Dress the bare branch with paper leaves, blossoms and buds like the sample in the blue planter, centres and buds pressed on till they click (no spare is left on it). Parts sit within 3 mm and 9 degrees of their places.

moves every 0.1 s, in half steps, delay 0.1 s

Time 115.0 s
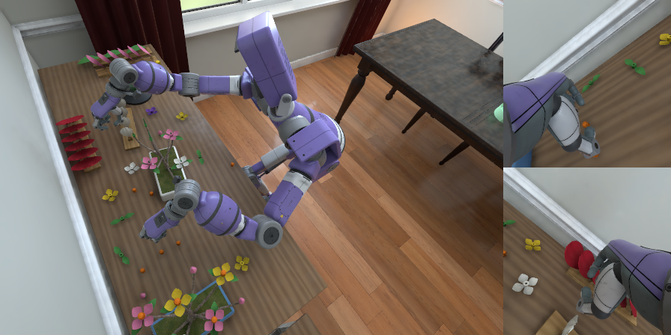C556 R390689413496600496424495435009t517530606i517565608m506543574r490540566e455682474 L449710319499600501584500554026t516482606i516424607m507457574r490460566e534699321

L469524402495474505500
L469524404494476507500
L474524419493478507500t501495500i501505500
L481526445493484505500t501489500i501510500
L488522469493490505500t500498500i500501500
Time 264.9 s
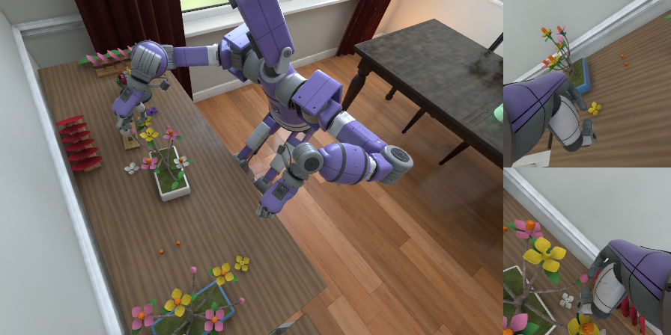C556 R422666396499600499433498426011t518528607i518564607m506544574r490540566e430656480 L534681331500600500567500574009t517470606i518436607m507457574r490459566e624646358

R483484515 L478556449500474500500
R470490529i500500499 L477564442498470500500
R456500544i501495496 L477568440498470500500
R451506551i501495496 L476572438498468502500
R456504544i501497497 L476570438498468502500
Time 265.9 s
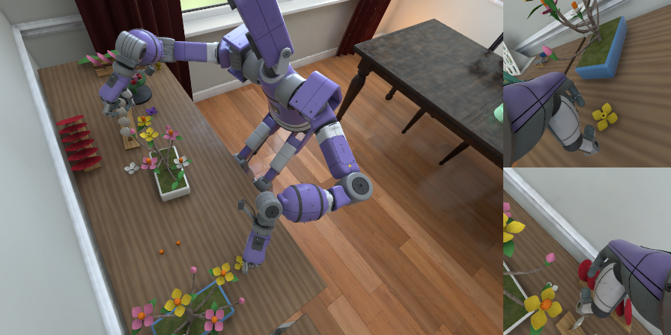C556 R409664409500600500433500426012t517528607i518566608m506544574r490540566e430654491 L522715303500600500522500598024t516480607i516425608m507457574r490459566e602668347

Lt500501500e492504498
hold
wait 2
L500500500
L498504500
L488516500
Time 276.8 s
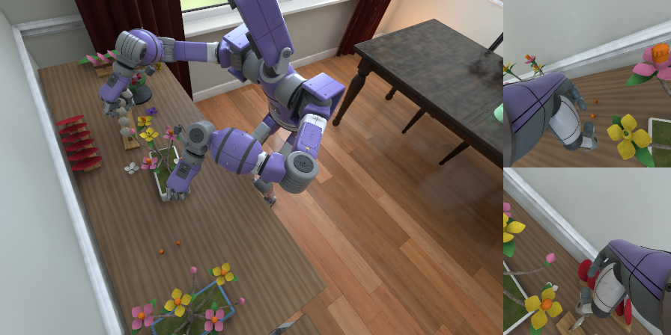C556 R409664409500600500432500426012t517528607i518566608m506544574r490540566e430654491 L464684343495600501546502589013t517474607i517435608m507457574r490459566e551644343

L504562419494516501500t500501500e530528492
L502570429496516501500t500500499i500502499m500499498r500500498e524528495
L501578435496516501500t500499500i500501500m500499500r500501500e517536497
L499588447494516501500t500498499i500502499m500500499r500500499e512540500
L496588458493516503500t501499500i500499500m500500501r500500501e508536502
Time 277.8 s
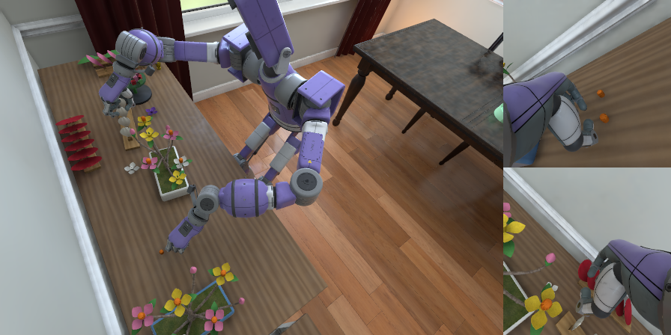C556 R409664409500600500432500426012t517528607i518566608m506544574r490540566e430654491 L465718315494600494567508573010t518470606i518436607m507456574r490460566e560660342

hold
L489516506
L480530510
L482536509
L491534504
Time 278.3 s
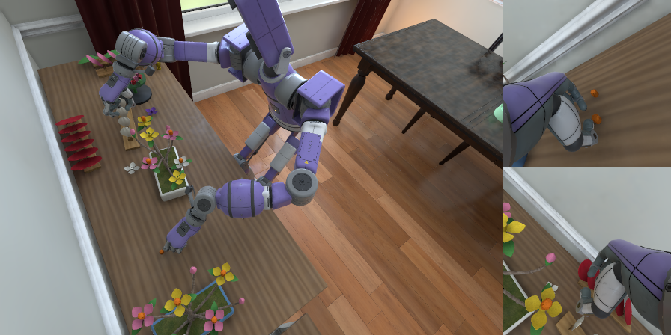C556 R409664409500600500432500426012t517528607i518566608m506544574r490540566e430654491 L463722317494600494567508573010t518470606i518436607m507456574r490460566e557662343

L498528500
L500520500
L500512500
hold
L500500500
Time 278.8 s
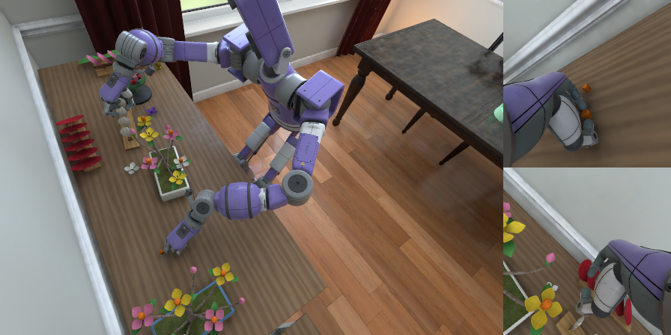C556 R409664409500600500432500426012t517528607i518566608m506544574r490540566e430654491 L462728317494600494567508574010t518470606i518436607m507456574r490460566e555665344

Lt499497500i500502500
Lt500499500i500501500
Lt500497499i500503499m500500498r500500498
Lt500497500i500503500m499500500r499500500
Lt500499500i500502500r500500499
Li500501501m500500501r500500501
Li500501500
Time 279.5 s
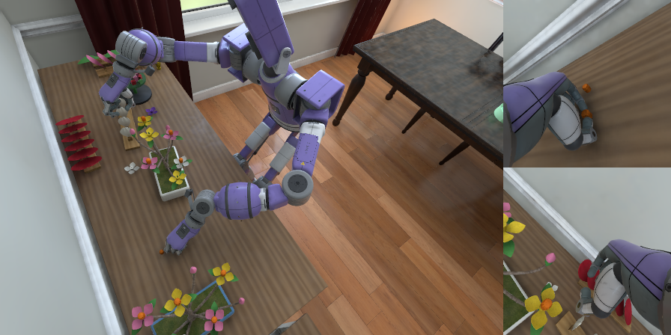C556 R409664409500600500432500426012t517528607i518566608m506544574r490540566e430654491 L462728317494600494567508574005t518467606i518439607m506457574r490460565e555665344

Lt500497499i500504499m500500498r500500499
Lt500495498i501505498m500500497r500500497
Lm500500497
Li501504498m500500497r500500497
Lm500500497r500500497
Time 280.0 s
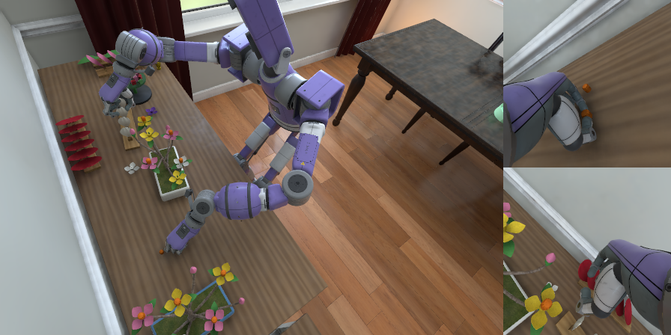C556 R409664409500600500432500426012t517528607i518566608m506544574r490540566e430654491 L462728317494600494567508574003t517466606i518440607m506457571r490460563e555665344

Lt501496499m500500497
L500496500i501505498m500500497r500500497
L500472502500504500500m500500497
L501442504500506500500m500500497r500499497
L503414513500506500500i500503499m500500497e513456488
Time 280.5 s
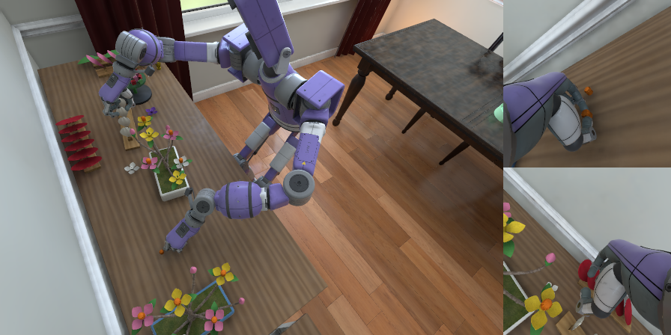C556 R409664409500600500432500426012t517528607i518566608m506544574r490540566e430654491 L462724317494600494569509572003t518466606i519441607m506456566r490460559e556664344

L503400525500506500500t501497499m500499498e515446489
L504396540500502500500m500499500r500499500e510448492
L504398552500496500500t500498499i500502499m500499501e501456496
L501410564500488498500m500500502r500500501e492458500
L499418573500484498500m500501503r500500502e479458504
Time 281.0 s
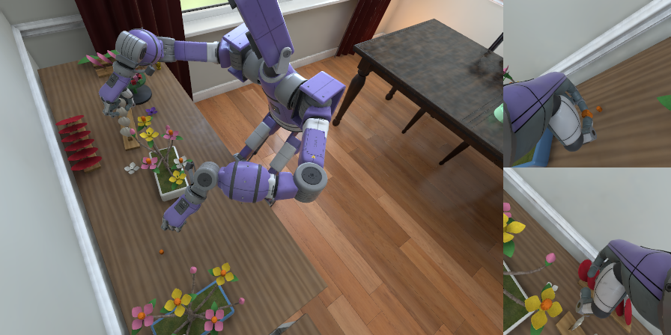C556 R409664409500600500432500426012t517528607i518566608m506544574r490540566e430654491 L463698327494600493569509572004t518466606i518440608m506455564r490458557e559652341

L497424587500480500500t500498499m500501503r500501502e463462509
L493438593500476500500r500500502e452462515
L491452596502476498500
L486468597502476498500
L488492577500480498500
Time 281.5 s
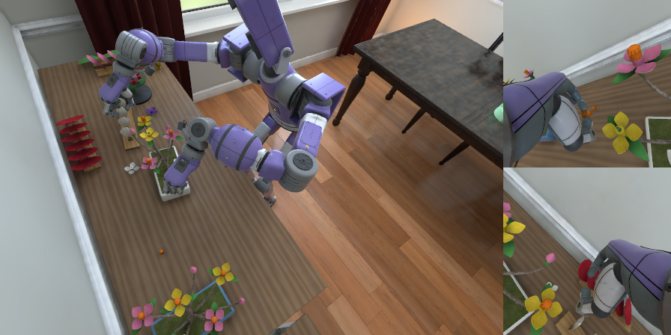C556 R409664409500600500432500426012t517528607i518566608m506544574r490540566e430654491 L462680351495600493553509584003t518466606i518440608m506456567r490458560e549642344

L492510549500488500500
L495512525500494500500r500500499
Lm500500499
hold
hold
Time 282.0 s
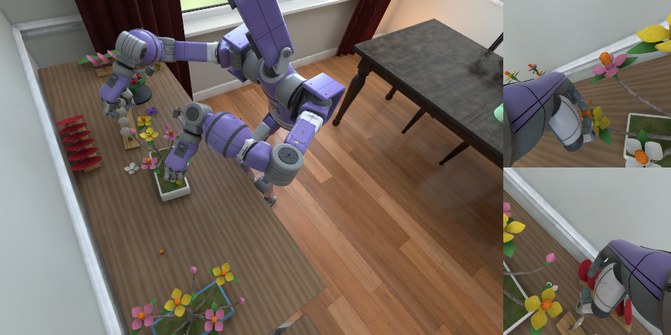C556 R409664409500600500432500426012t517528607i518566608m506544574r490540566e430654491 L460681360496600492546509588003t518466606i518440608m506456567r490458559e539641348

L500506498
L500512498
L500514500
L500512500
L500510500
L500506500
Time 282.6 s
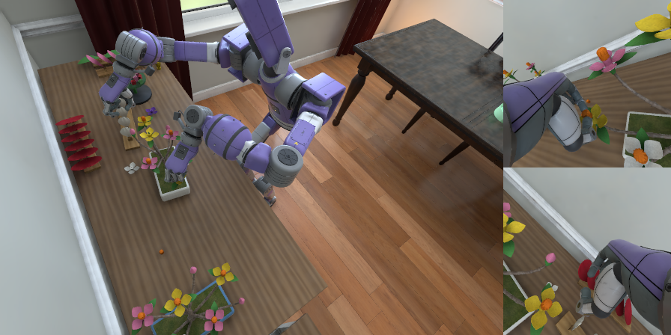C556 R409664409500600500432500426012t517528607i518566608m506544574r490540566e430654491 L460684360496600492546509588003t518466606i518440608m506456567r490458559e540643348

L500504500
hold
hold
hold
Lt500499500i500501500
Lt501500500i500501500
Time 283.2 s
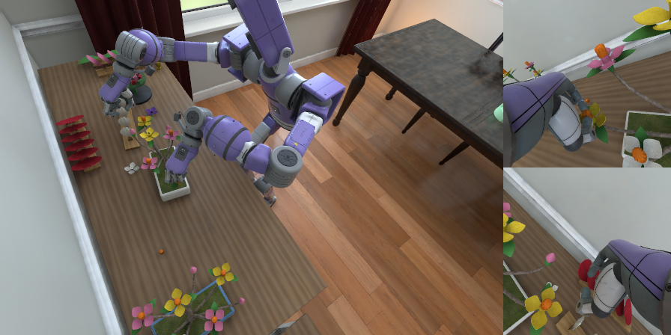C556 R409664409500600500432500426012t517528607i518566608m506544574r490540566e430654491 L460685360496600492546509588003t518466606i518440608m506456567r490458559e540643348

Lt500501500i500499500
Lt500502500i500498499
Lt500503500i500497500
hold
Lt500501500i500498500m500500503r500501502
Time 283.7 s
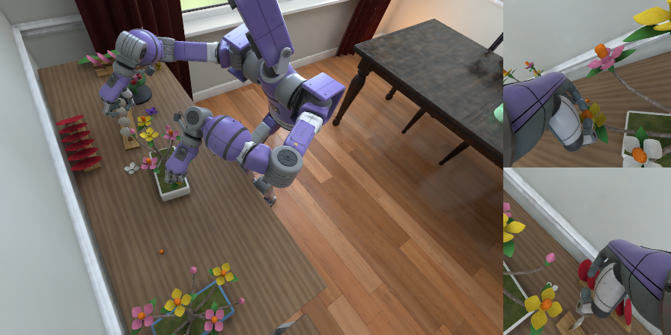C556 R409664409500600500432500426012t517528607i518566608m506544574r490540566e430654491 L460685360496600492546509588008t518469606i518438608m506456567r490458559e540643348

Lm500500505r500501504
L500490500m500500506r500501505
L500476500r500500504
L505472507505500497500m500500503
L512484521514500493500r500500502e500484502
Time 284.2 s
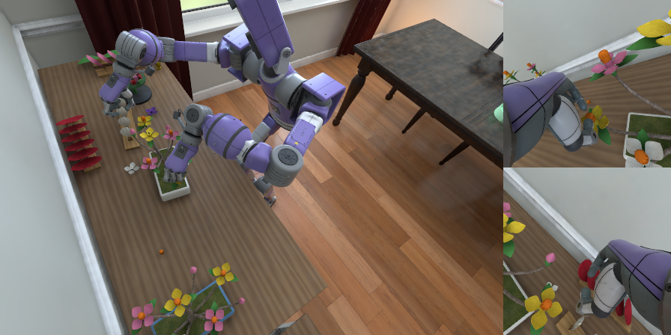C556 R409664409500600500432500426012t517528607i518566608m506544574r490540566e430654491 L460682360496600493546509588009t518470606i518436608m506457573r490459565e540642348

L512498523514500493500
L506502511507500495500
L502506502
L500508500
L500512498
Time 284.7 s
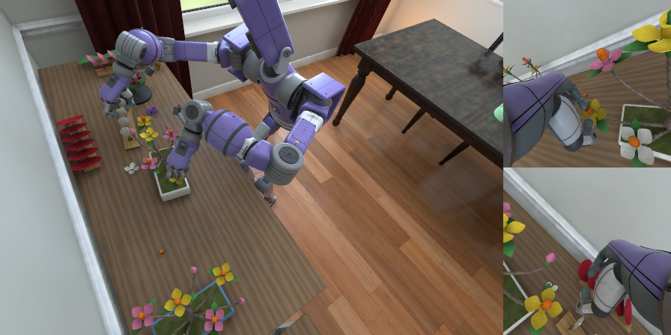C556 R409664409500600500432500426012t517528607i518566608m506544574r490540566e430654492 L462681364500600500546500589009t518470606i518436608m506457574r490460566e539640348

L501516496
L503520496i499499501
L503526496
L502528498i499497504
hold
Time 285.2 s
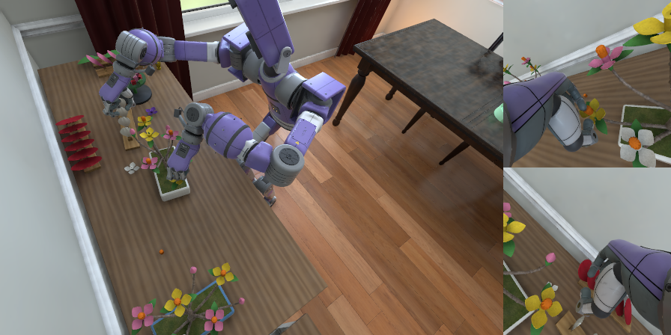C556 R409664409500600500432500426012t517528607i518566608m506544574r490540566e430654492 L462683363499600499546502589008t518470606i519438603m506457574r490460566e540642348

Li498495507
Li498495508
Li498494508
L504512501i498493509
L504492499i497492509
L504480491503502496500
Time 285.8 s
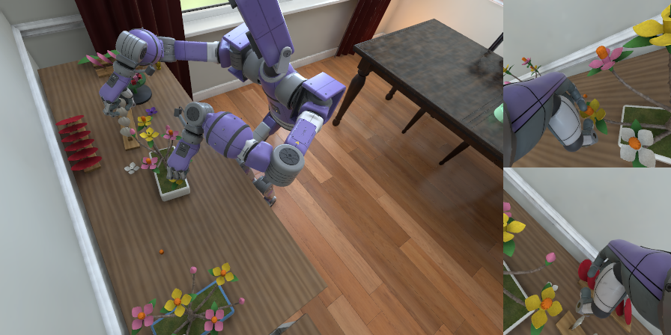C556 R409664409500600500432500426012t517528607i518566608m506544574r490540566e430654492 L462682363499600499546501589008t518470606i518438607m506457574r490460566e540642348

L502474478500506500500i498493504
L498480459498512502500i500500498
L494494431498516502500i501504495
L489514412498518502500i501505495e538510483
L488530408497518504500e536516485
